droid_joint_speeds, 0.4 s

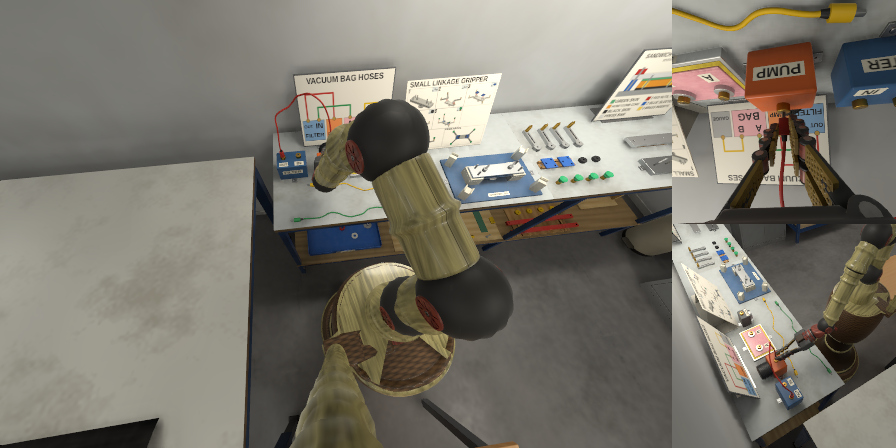R joints -11 -2 60 95 43 -38 -21, 681 14 142, 82 -26 -51, 30 95 -1, 16. Torso joints 258. Camera 34 175 867, 41 -12 -91, -28 -96 0

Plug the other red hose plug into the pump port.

[0.02, 0.05, 0.02, -0.03, -0.04, 0.03, 0.02, 1.00, 0.000]
